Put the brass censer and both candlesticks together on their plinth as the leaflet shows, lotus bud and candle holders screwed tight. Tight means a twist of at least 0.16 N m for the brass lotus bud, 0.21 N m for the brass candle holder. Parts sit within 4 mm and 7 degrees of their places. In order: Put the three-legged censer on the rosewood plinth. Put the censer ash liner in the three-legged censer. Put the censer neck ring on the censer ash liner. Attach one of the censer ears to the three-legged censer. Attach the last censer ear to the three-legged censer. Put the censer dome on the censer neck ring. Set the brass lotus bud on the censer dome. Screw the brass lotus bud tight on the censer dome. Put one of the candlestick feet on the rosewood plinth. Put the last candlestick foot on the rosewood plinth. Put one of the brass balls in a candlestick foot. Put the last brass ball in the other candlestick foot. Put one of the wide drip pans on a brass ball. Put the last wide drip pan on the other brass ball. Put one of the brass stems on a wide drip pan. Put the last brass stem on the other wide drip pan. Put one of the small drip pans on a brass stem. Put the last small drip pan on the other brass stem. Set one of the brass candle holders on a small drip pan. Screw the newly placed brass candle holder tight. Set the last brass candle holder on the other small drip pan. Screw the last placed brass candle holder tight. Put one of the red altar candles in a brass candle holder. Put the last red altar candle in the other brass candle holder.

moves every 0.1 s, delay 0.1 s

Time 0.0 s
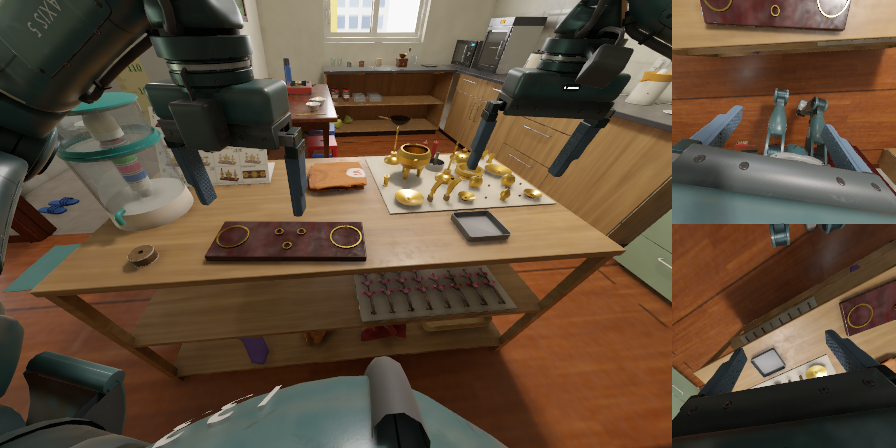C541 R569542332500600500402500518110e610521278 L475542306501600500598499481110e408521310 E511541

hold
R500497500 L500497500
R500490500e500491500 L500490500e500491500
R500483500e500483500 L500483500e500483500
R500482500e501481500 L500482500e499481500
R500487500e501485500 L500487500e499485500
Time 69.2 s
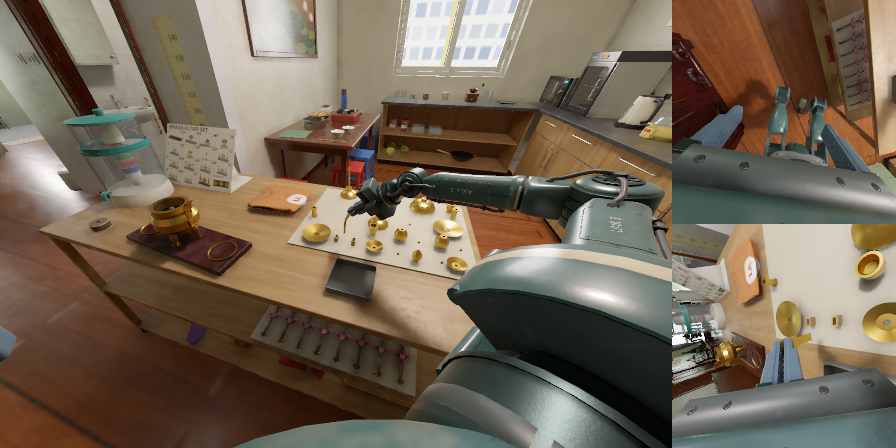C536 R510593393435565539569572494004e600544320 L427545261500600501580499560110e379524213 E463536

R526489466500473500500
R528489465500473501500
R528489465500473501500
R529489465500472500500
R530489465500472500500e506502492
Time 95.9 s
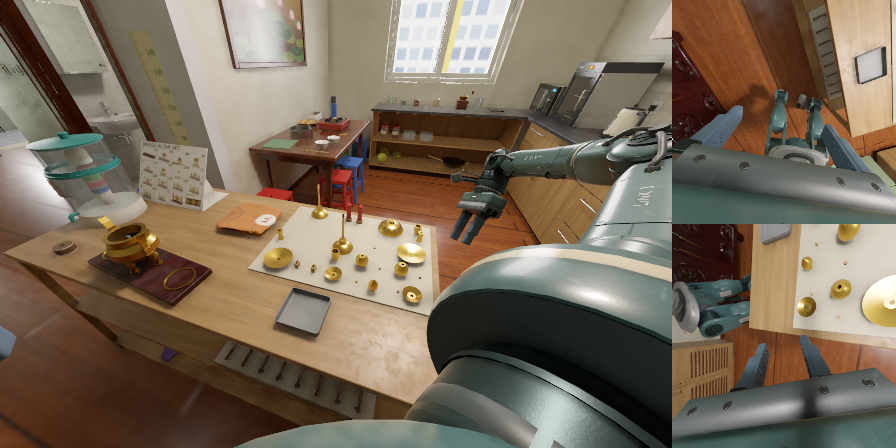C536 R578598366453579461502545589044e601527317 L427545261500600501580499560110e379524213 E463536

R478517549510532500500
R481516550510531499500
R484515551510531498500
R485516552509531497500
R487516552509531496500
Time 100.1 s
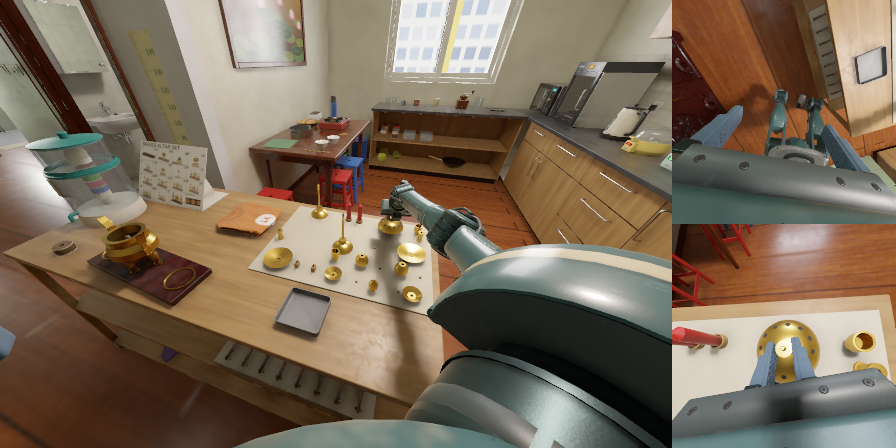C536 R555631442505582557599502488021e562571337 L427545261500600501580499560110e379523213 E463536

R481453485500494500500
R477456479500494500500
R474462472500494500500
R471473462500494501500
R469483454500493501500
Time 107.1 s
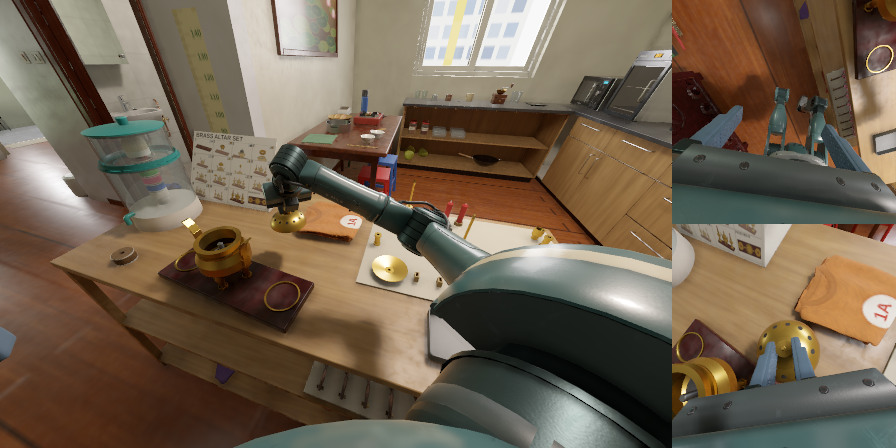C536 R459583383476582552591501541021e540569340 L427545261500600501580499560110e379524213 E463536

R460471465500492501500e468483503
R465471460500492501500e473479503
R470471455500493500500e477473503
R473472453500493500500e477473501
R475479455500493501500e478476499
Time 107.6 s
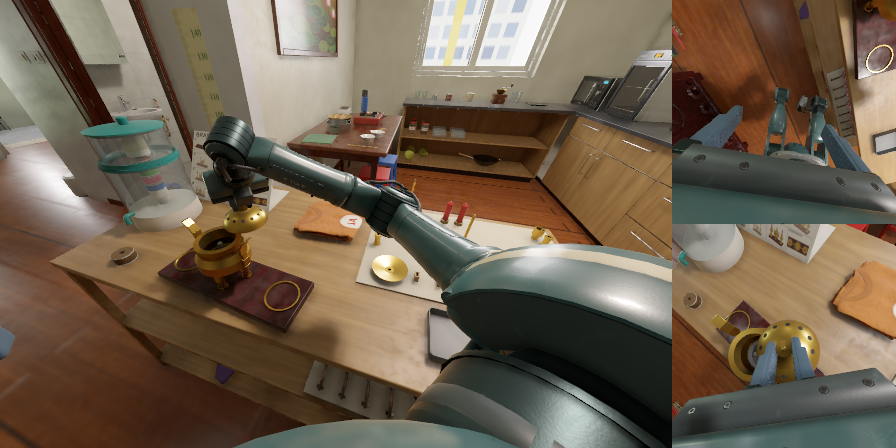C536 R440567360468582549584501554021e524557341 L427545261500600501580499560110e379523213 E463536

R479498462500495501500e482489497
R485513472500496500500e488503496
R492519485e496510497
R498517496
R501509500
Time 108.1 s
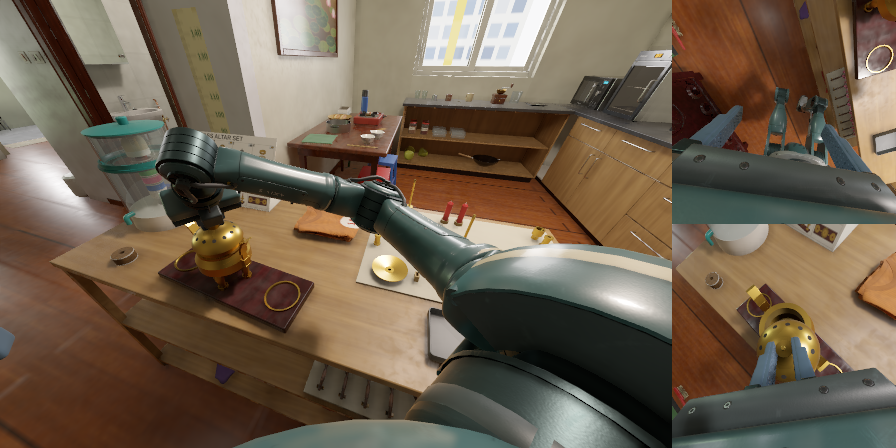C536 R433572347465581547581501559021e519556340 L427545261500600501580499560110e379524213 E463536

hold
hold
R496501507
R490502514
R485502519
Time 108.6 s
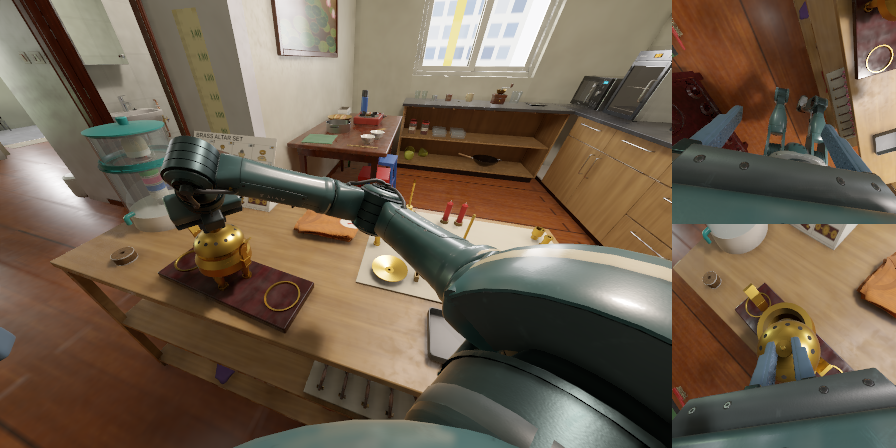C536 R432574349466582546581501559021e519558340 L427545261500600501580499560110e379524213 E463536

R484502521
R489504516
R494506508
R497504503
hold
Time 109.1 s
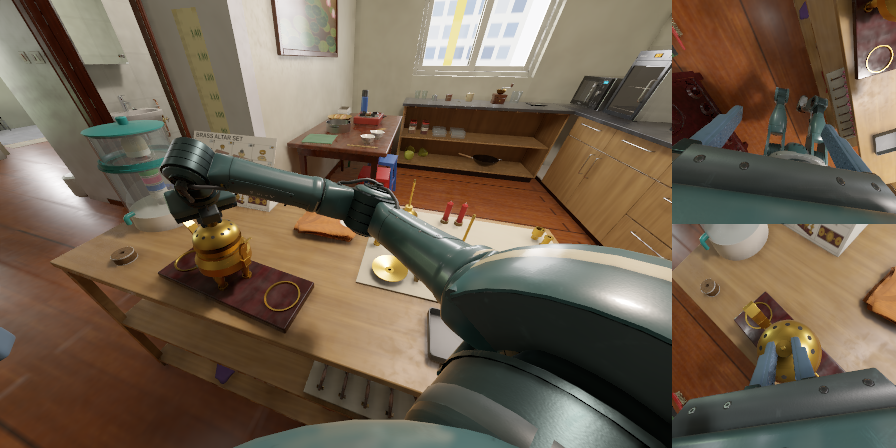C536 R426577357465582546581501559021e516557339 L427545261500600501580499560110e379524213 E463536

hold
R501499499
hold
R500501500
R500502499
R500503499
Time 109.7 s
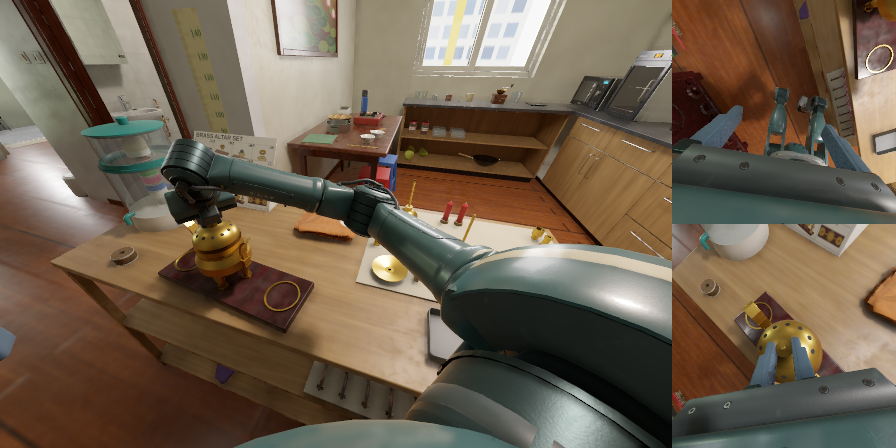C536 R426577357465582546581501559021e516557339 L427545261500600501580499560110e379524213 E463536

R500504500
R500504500
R501504500
R501502499
hold
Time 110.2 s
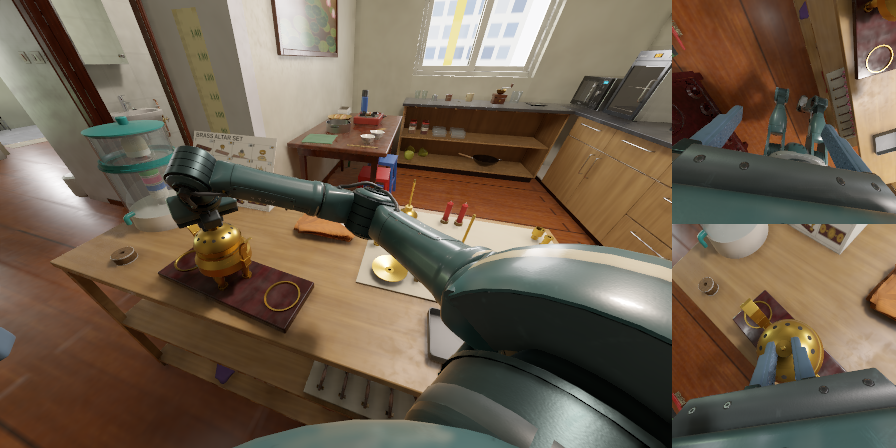C536 R426579357465581546581501559021e516559338 L427545261500600501580499560110e379524213 E463536

hold
R500502500499500500517
hold
hold
hold
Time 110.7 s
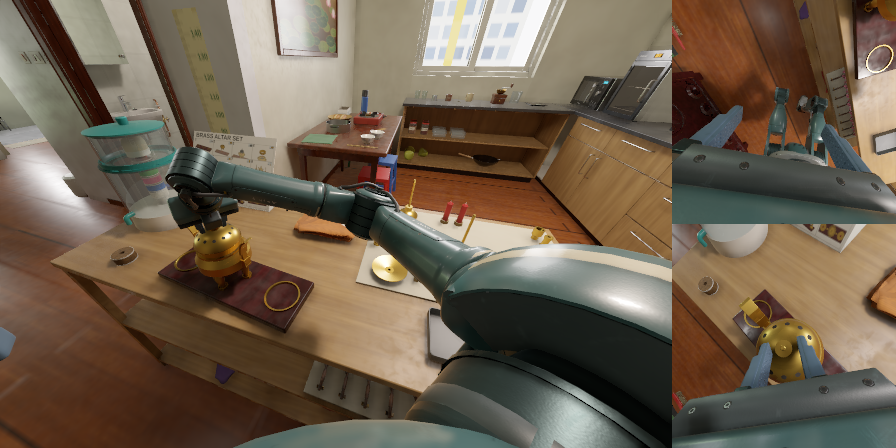C536 R426580357465582546581502559038e516559338 L427545261500600501580499560110e379524213 E463536

hold
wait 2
R499492500
R500482500
R505473499500499500500
R514470498500498500514
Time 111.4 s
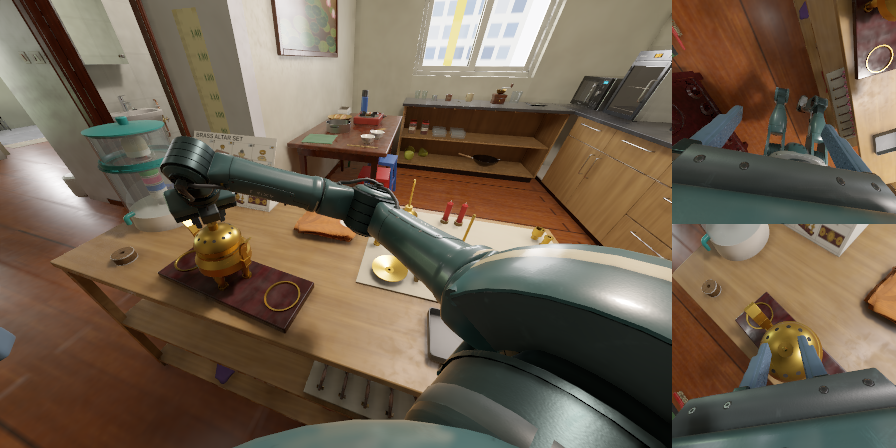C536 R426575357465582546581502559038e516557339 L427545261500600501580499560110e379524213 E463536

R531483496500494499500
R547501494499490499500
R555511494499489499500
R557513494499488499500
R556514492499488499500
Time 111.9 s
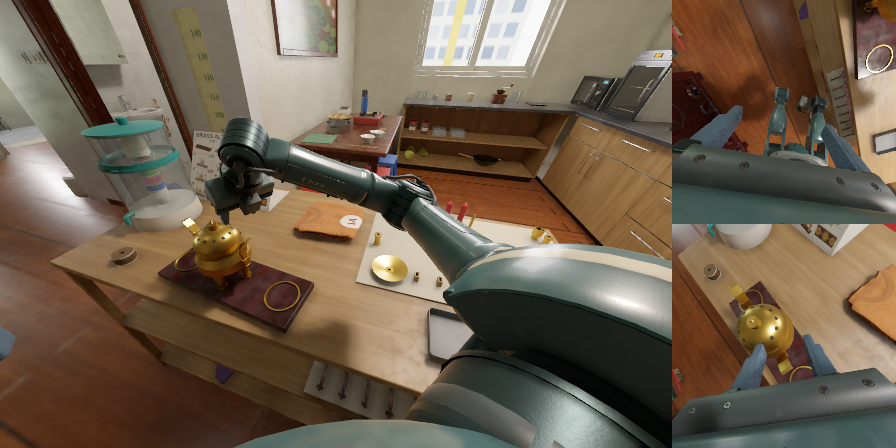C536 R448571354459582540571501570052e535557343 L427545261500600501580499560110e379524213 E463536

R557514492499489499500
R557514493499489498500
R556514493499489498500
R556515492498488499500
R556514492498488499500
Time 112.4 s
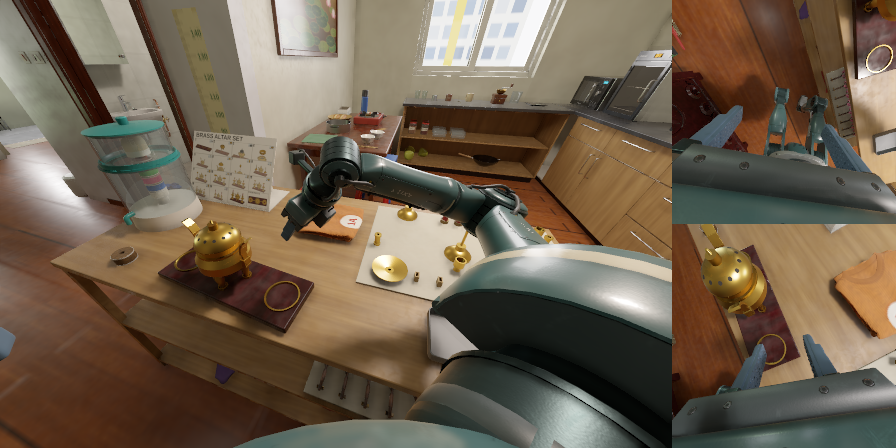C536 R479578351453583530554500584052e572559338 L427545261500600501580499560110e379524213 E463536

R556513492499489498500
R556513492500489498500
R556513492499489499500
R557513493499489499500e534448444
R556513493500489499500e522460448
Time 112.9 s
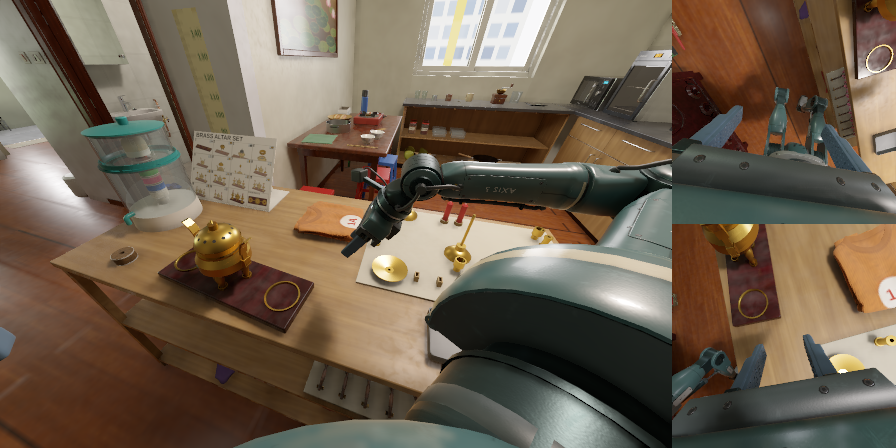C536 R510586346450585518534500594052e606536313 L427545261500600501580499560110e379524213 E463536

R557513493500488499500
R556512493499488499500
R556512493499488499500
R556513493500488498500
R556513493500488498500
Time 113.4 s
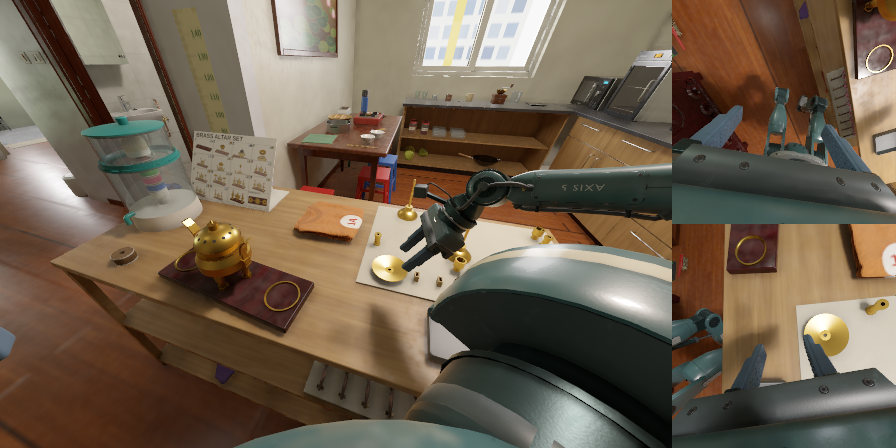C536 R541593343448585506513501599052e615522287 L427545261500600501580499560110e379524213 E463536

R557513492500488498500
R556513492500488499500e505507480
R556513493500488499500e504509486
R557514493500489498500
R557514493500489498500
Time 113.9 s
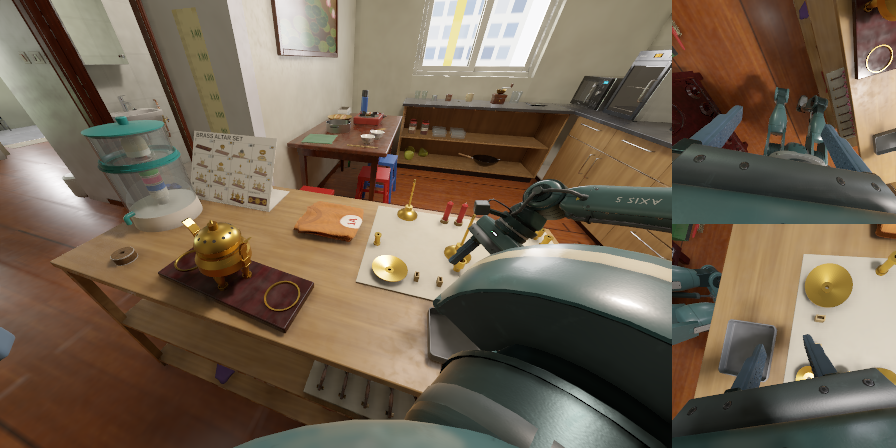C536 R573600339450586495491500600052e618524275 L427545261500600501580499560110e379523213 E463536

R557513493500488498500
R557513493500488498500
R556513493500488498500
R553512494500489498500
R550512495500490498500
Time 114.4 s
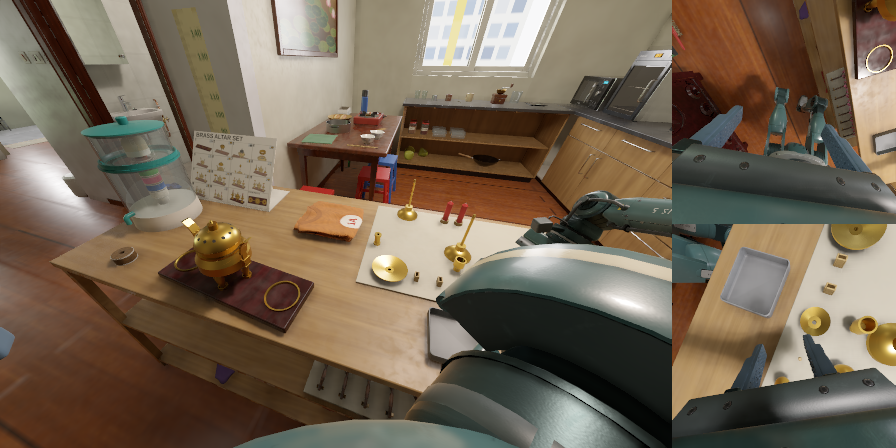C536 R604607336453587485470500595052e619528275 L427545261500600501580499560110e379523213 E463536

R537509496500492498500
R522505498501495498500
R510502500500497499500
hold
hold
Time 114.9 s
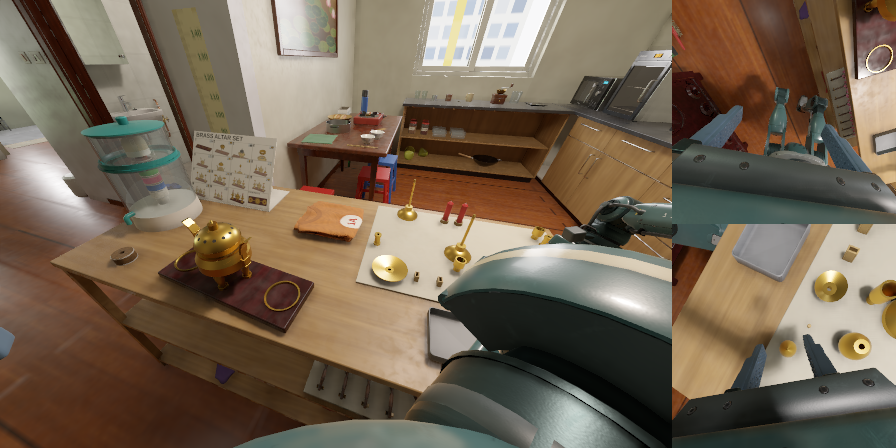C536 R619611335456588481461500592052e619532280 L427545261500600501580499560110e379523213 E463536

hold
R500506500
R500512501
R500519501
R500523500
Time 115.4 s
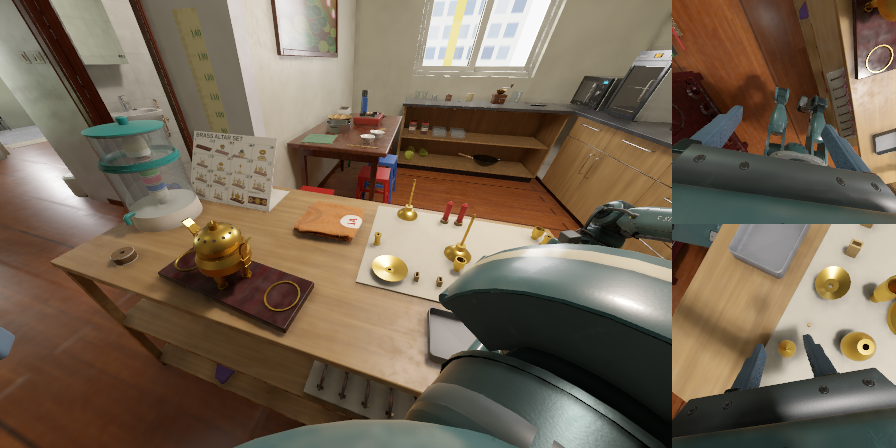C536 R619614335456588481460500592052e619533281 L427545261500600501580499560110e379523213 E463536

R500523500
R500519501
R501514501
R500510500
R500505499
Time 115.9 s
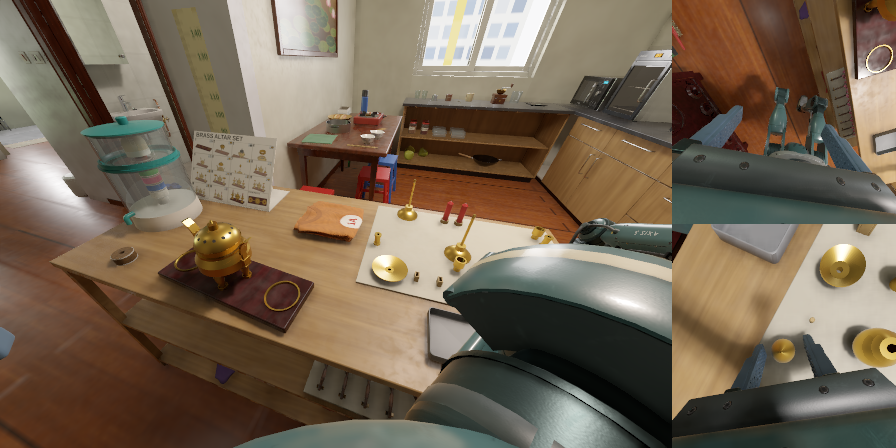C536 R619625335456588481460500592052e619537286 L427545261500600501580499560110e379523213 E463536

R500502500
Re501504498
R500500500500500500470
hold
hold
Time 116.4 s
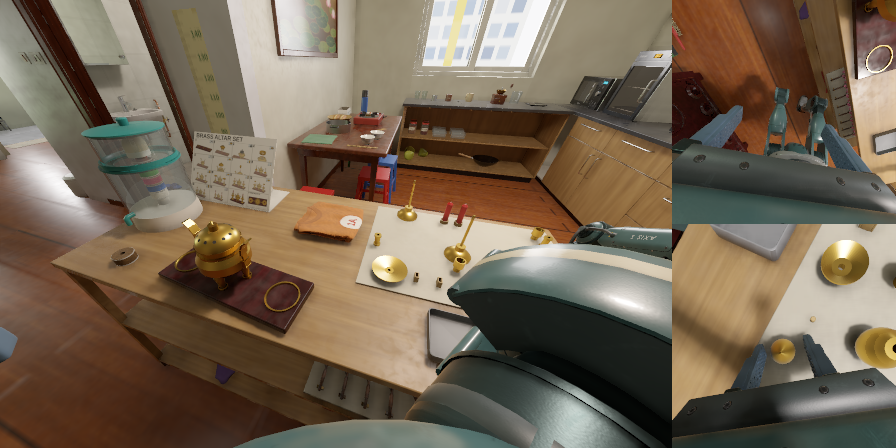C536 R619626335456588481461500592048e619539285 L427545261500600501580499560110e379524213 E463536

hold
hold
hold
hold
R500500500501500500493
R500500500501500500504
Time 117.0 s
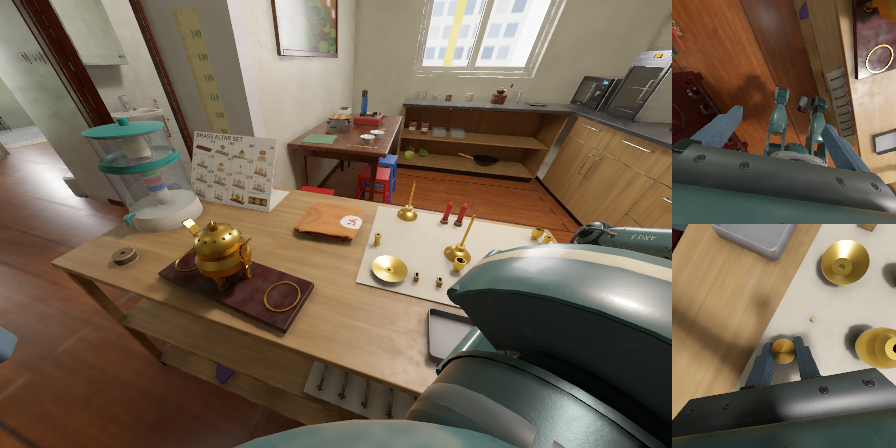C536 R619626335456588481461500592029e619539285 L427545261500600501580499560110e379524213 E463536

hold
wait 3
R500493500
R499484500
R491475501
R479469503
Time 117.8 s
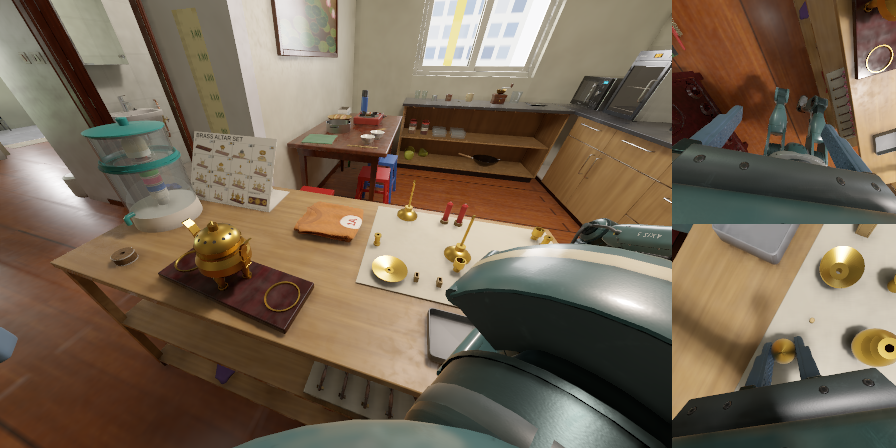C536 R619623335456588482460499592029e619537283 L427545261500600501580499560110e379524213 E463536

R463472505499500500500
R449480507
R443485508
R442486508500499501500e499498502
R443485508
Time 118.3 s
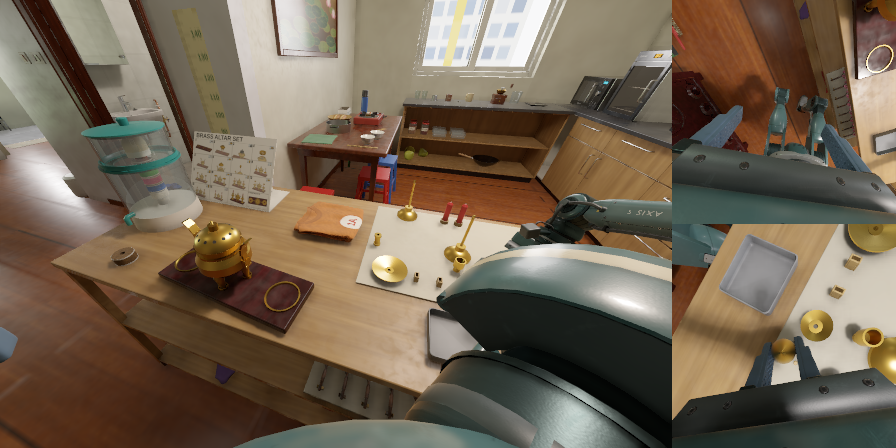C536 R597610337457588481460500592029e619529279 L427545261500600501580499560110e379524213 E463536

R443485509
R442486508500500500500
R442486508
R443485508
R443486508500499501500
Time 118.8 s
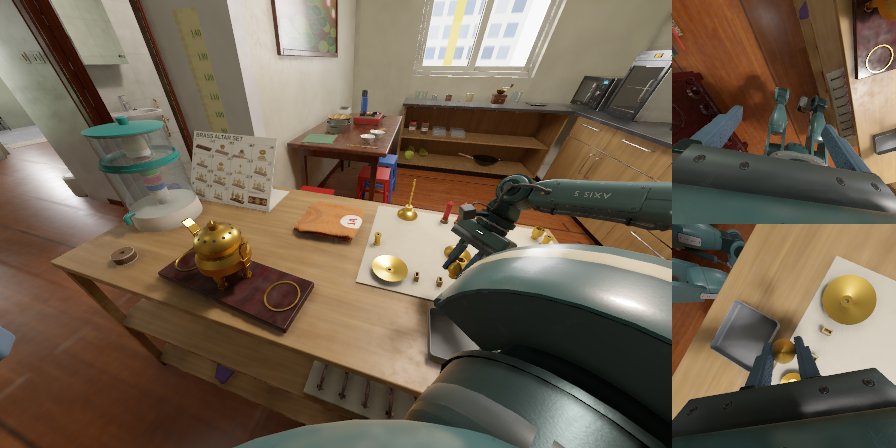C536 R564601341458589480459501591029e617529287 L427545261500600501580499560110e379523213 E463536

R443486508
R443486509
R443485509
R443485508
R443486508
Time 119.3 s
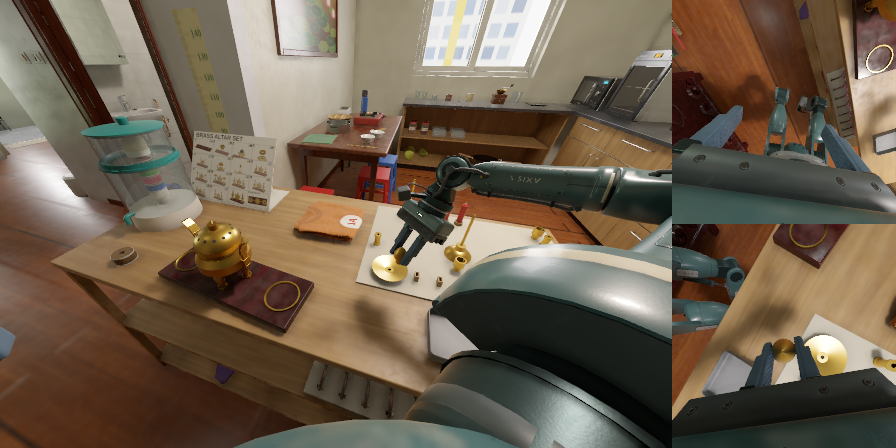C536 R532593345458588480458501591029e611536305 L427545261500600501580499560110e379523213 E463536

R442486508501499500500
R443485508
R443485508e457515540
R442485509e454510536
R442485509e448509533
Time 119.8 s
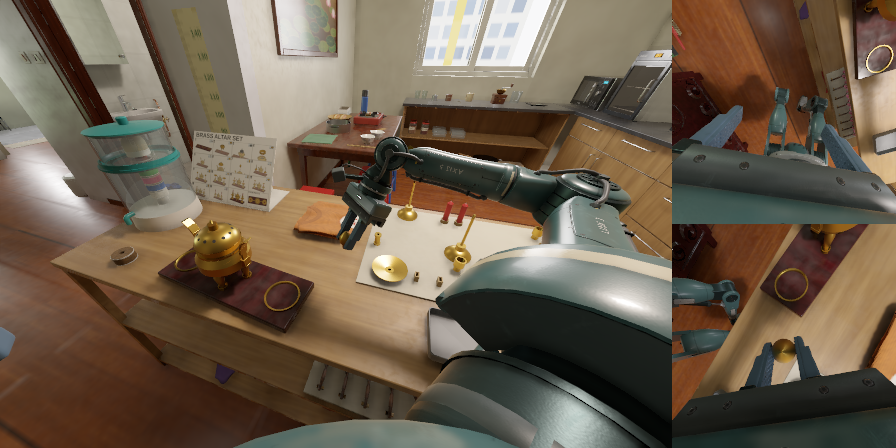C536 R501585349458589480458500591029e591547328 L427545261500600501580499560110e379523213 E463536

R442486508500499501500e447506528
R443486508
R444486508
R443485508
R442486509
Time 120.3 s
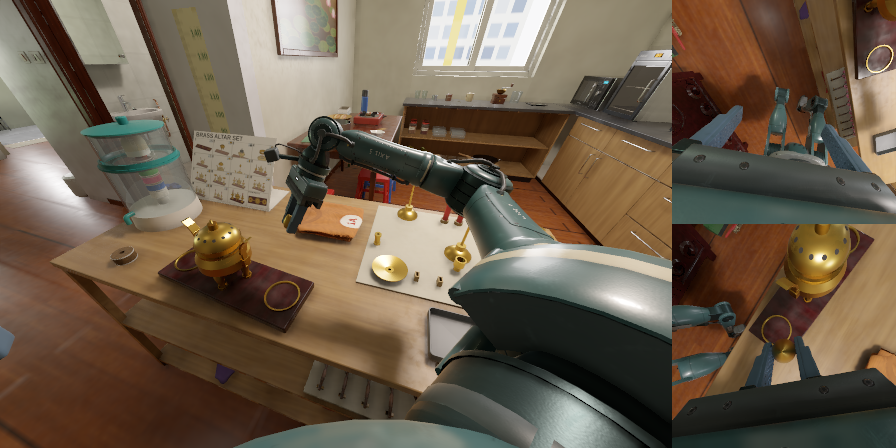C536 R469577354458588479457500590029e561549343 L427545261500600501580499560110e379523213 E463536

R443486509
R445486508
R450488507501499500500
R462491506
R477494505
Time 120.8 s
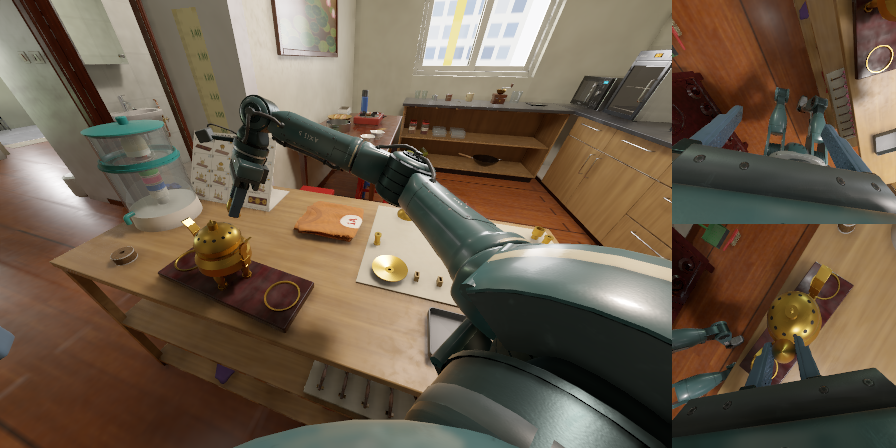C536 R437569357459589479456501590029e528543344 L427545261500600501580499560110e379523213 E463536

R490497503
R498499502500500501500
hold
hold
R500500500
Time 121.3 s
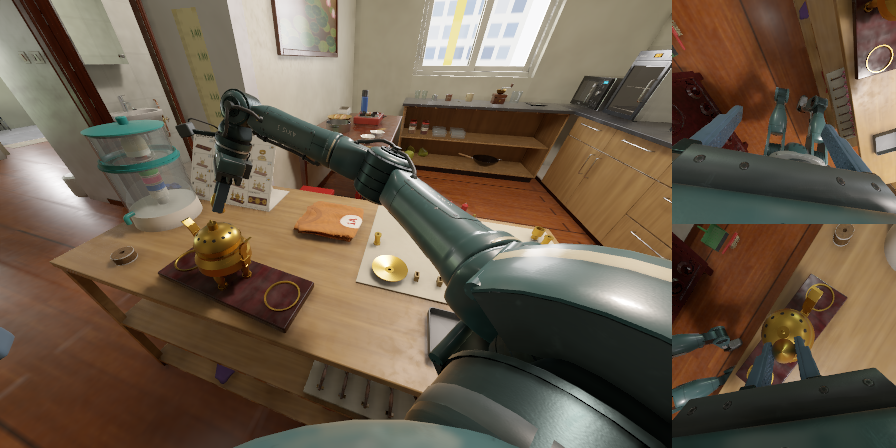C536 R431568358458588479456500590029e521541342 L427545261500600501580499560110e379523213 E463536

hold
R498500499
R494501497
R489503494
R486504492
R488505493
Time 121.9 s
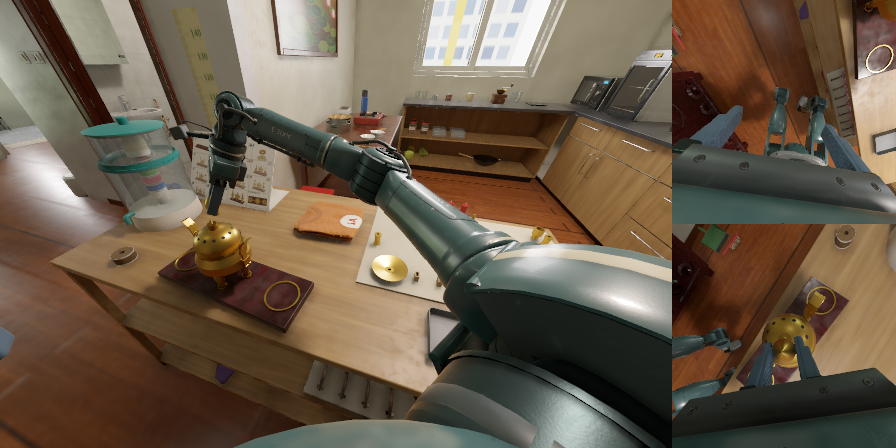C536 R428569356458588479456501590029e519542341 L427545261500600501580499560110e379523213 E463536

R493506496
R497505499
hold
R500500500
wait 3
R500502500
